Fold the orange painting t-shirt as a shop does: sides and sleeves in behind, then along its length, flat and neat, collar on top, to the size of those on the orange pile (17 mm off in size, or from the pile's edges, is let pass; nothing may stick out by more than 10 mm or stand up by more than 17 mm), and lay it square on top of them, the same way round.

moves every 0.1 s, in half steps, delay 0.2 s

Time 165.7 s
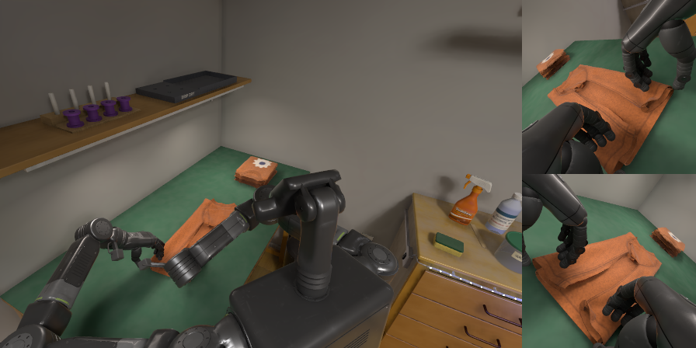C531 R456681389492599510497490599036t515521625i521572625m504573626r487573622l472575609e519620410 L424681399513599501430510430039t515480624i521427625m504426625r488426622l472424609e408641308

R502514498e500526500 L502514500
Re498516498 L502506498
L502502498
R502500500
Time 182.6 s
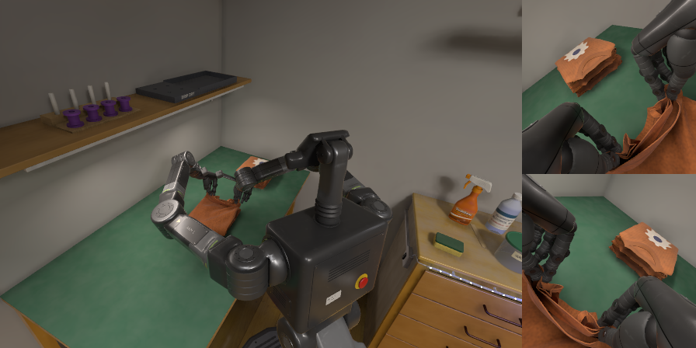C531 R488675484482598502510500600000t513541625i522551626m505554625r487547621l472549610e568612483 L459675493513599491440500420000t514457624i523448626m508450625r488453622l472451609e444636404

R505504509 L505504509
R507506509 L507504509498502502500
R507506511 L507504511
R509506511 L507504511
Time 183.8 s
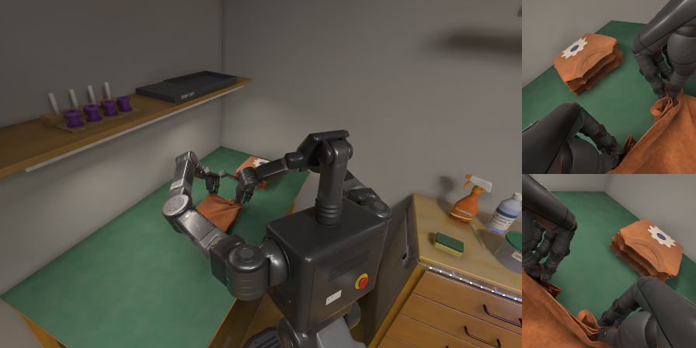C531 R490679489482598500509502600000t513541625i522551626m505554625r487547621l472549610e571614484 L460679498511599489439498421000t514457624i523448626m508450625r488453622l472451609e450636410

hold
R502498500
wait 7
R501498494 L503498496
R501500490502500498500 L501500496502500498500
R500502486504500499500 L499502494504500499500
R500502486506500497500 L499502492506500499500
R500502486 L499502492506500499500
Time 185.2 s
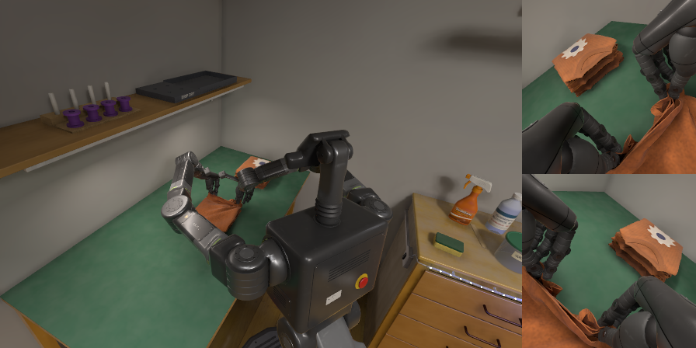C531 R490679488483598501509500600000t513541625i522551626m505554625r487547621l472549610e570614484 L460679498512599491439500421000t514457624i523448626m508450625r488453622l472451609e449637409

R500502488504500499500 L499502494504500499500
Le498498498
hold
hold
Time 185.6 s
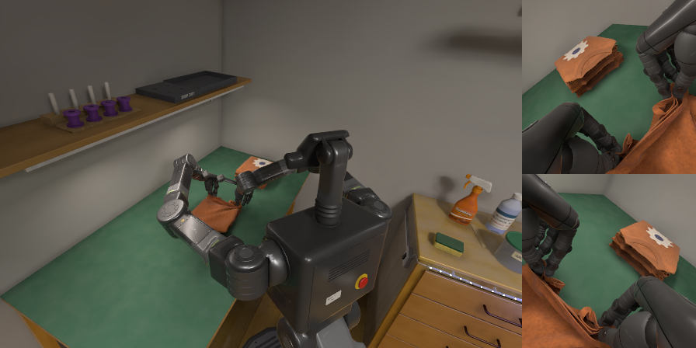C531 R490680486484599504509497600000t513541625i522551626m505554625r487547621l472549610e568614483 L460680497513599494439503421000t514457624i523448626m508450625r488453622l472451609e447638407

hold
R504498501t507541477 L502498500t506462478
R503498505t505529485i498485493m500495497r500505501l499505500 L503498505502500500500t504473486i497517492m497505496r499495500l499495501
R505498507502500498500t503505496i499502499m499506500r499514501l499512501 L505498507t502497497i498499498m496492500r500490500l499488501
R505498509504500499500t501487500i499513500m499512501r500517500l499517500 L505498507502500498500t501514500i499487499m498486501r499481500l500482501
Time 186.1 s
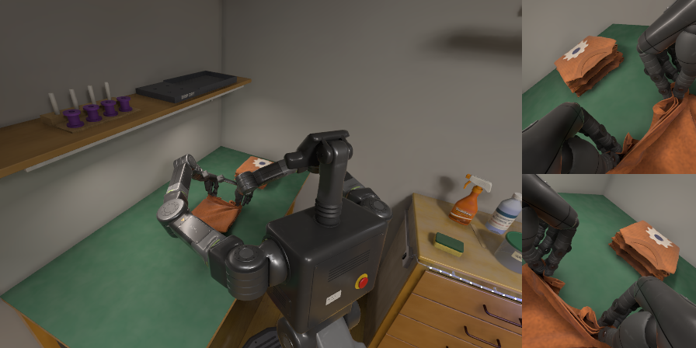C531 R490680486484599504509497600000t513541625i522551626m505554625r487547621l472549610e568614483 L460680497513599494439503421000t514458624i522448626m508450625r488453622l472451609e447638407

R505498507t501483500i496513499m500513501l501513500 L505498507505500497500t503517501i501483501m499485501r500487500l500487500
R505498507504500501500t501481501i497515499r501509500 L505498507t502519501i501485499m499489500r500491500l501494499
R505500509504500501500t500493501i499508500m500503500l501505499 L505500507504500499500t500508501i500495500m499495500r501495500l501496499
R507500511506500501500t500499500i500503500 L507500509504500499500t500501500i500501499m500499500
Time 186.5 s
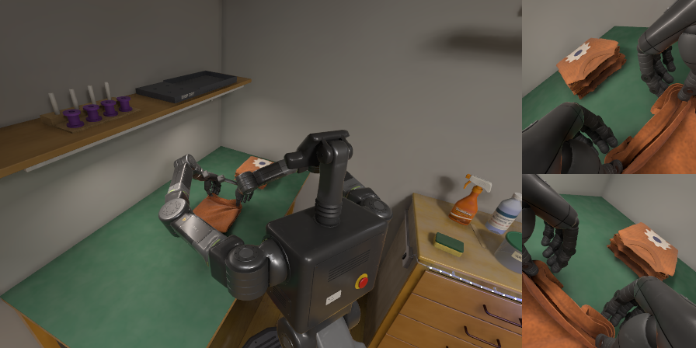C531 R491680488485599507509495599024t515527624i521565625m504568626r487565621l472567610e569614483 L461680499514599496439506421026t515473624i521432626m504433625r487436622l472434610e449638408

R507502511t500502500 L507500511503500496500r500498500
R508502513504500499500 L508500513503500496500l500499500
R508502515504500499500 L508500513
R508500515504500501500 L508502515504500499500
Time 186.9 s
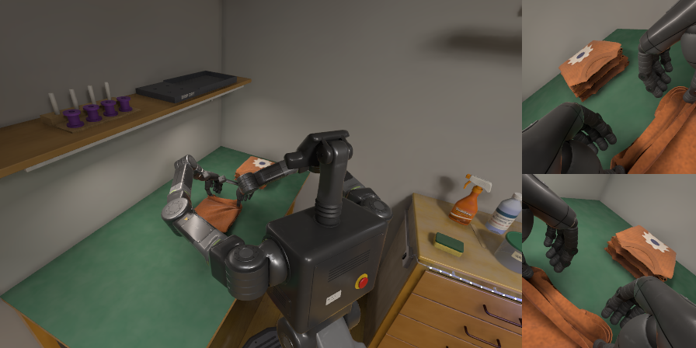C531 R492681491485598510509492599027t515526624i521568625m504568626r488568622l472570609e570614484 L462681502516599498439509421027t515474624i521432625m504432625r488432622l472431609e451638410

R508498517504500501500 L508500517505500497500
R508498517504500501500 L510496518505500497500
R506490515 L506488513
R505480509502500500500 L505480509
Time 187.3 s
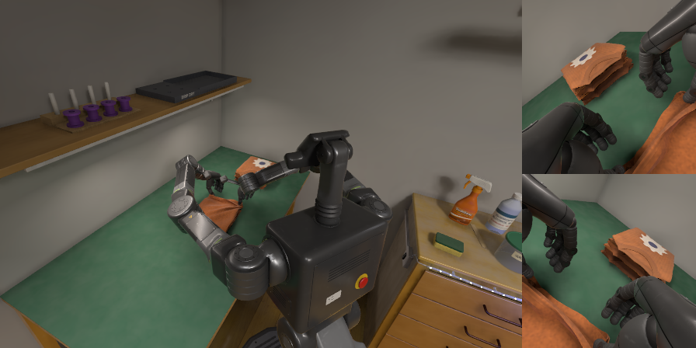C531 R493681495485598512509489599027t515526624i521568625m504568626r488568622l472570609e571614484 L463681506518598501439512422027t515474624i521432625m504432625r487432622l472431609e455638414

R503472506 L503472505
R504468503 L506468501
R502466500 L502466498500500502500
R501464496498500498500 L501464494
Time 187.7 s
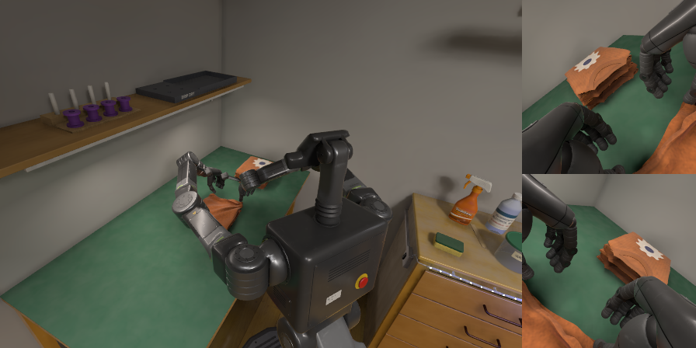C531 R494676496485598513509488599027t515526624i521568625m504568626r488568622l472570609e573612485 L464677508519598501439512422027t515474624i521432625m504432625r487432622l472431609e457635416

R497464490496498497500 L499464490497500504500
R496464485 L498464484
R495468481496498499500 L497466479498502502500
R495470479 L495470477498502502500
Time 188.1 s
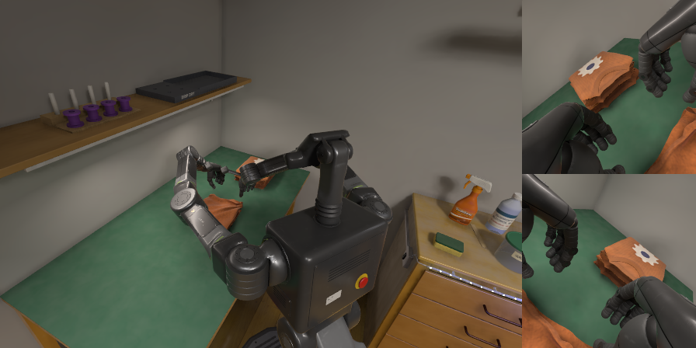C531 R493671495486598512508490599027t515526624i521568625m504568626r488568622l472570609e573609484 L463671507517599500439510422027t515474624i521432625m504432625r487432622l472431609e456633415

R495476479496500499500 L495474477
R495478481 L495480477500500502500e478492483
R496486487 L498488486500500502500
R499494494500498500500
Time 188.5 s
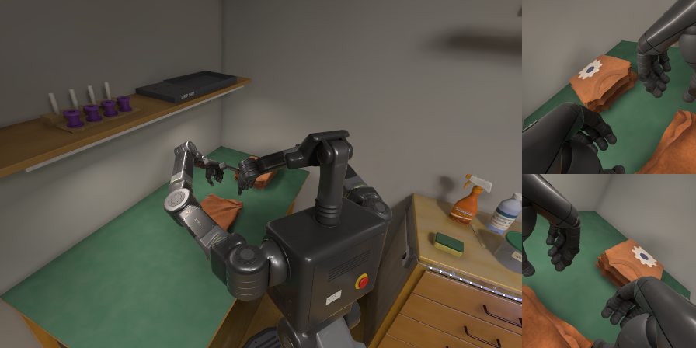C531 R492665491486599509508492599027t515526624i521568625m504568626r488568622l472570609e572606483 L462665502515599499438509422027t515474624i521432625m504432625r487432622l472431609e450631411

L504496499
hold
hold
hold
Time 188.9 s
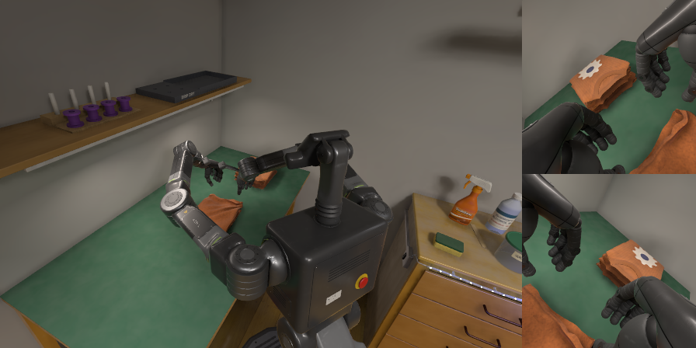C531 R491664490486599509507492599027t515526624i521568625m504568626r488568622l472570609e571605483 L462664502515599498438508422027t515474624i521432625m504432625r487432622l472431609e450630410

R498498486502502500500t500497500i500503500m500503500r500504500l500504500 L496498483500498500500t500503500i500497500m500497500r500497500l500496500
R494498471t500491500i500508500m500508500r500509500l500509500 L490500468502496498500t500509500i500491500m500491500r500491500l500491500
R488498456m500508500 L482500455502494498500m500492500
R487500452504502499500 L479500449502494498500i500495500l500495500
R485502445 L480500445504492499500
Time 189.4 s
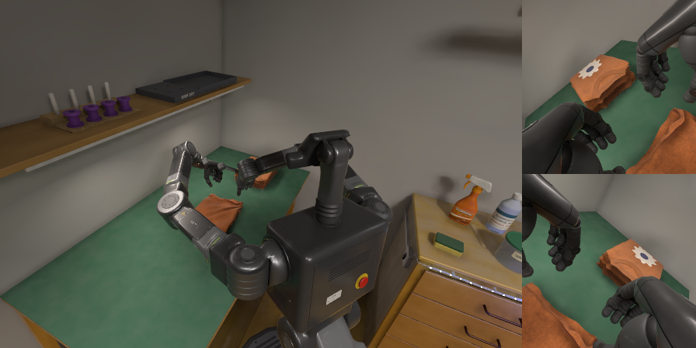C531 R491665488486599510508491599033t515523624i521571625m504571626r488572622l472574609e570605482 L461664499515599499439509421034t515477624i521429625m504429625r487429622l472426609e446631407

R486502441504502501500 L478502440505492497500
R485500437504502501500 L477502436503492496500
R483500437506502501500 L477502434503492496500e462510426
R481502435 L477500434504490499500
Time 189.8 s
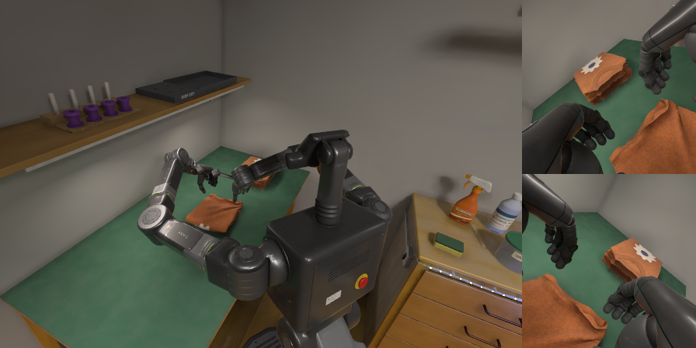C531 R488665478487598512509489599044t515517624i521576625m504576626r488577622l472579609e562605478 L456665489516599503443512418044t515483624i521424625m504424625r487423622l472421609e437636394

R483502433504502501500e452520471 L475502432504490499500
R483502435504502501500e452530471 L475500432503492496500
R485502437504502501500e454528469 L477502434503492496500
R485502437504502501500 L477502436502492498500
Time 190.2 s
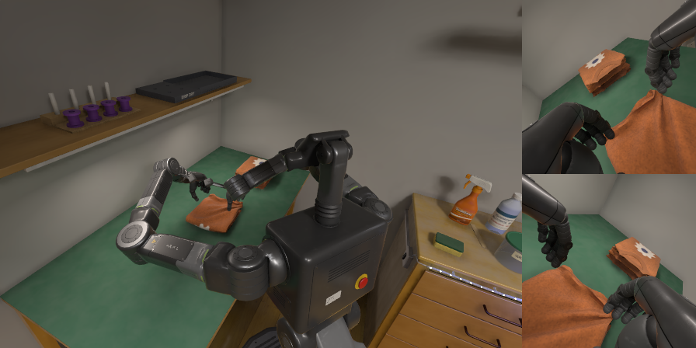C531 R483666463487598516510485598044t515517624i521576625m504576626r488577622l472579609e550608471 L450666473518598507450515415044t515483624i521424625m504424625r487423622l472421609e428638374

R484500439504502501500 L478502438502492498500
R485500445504502501500 L480498445502492498500
R489502450504502501500 L483500449502494498500
R490502458 L486500456502494498500
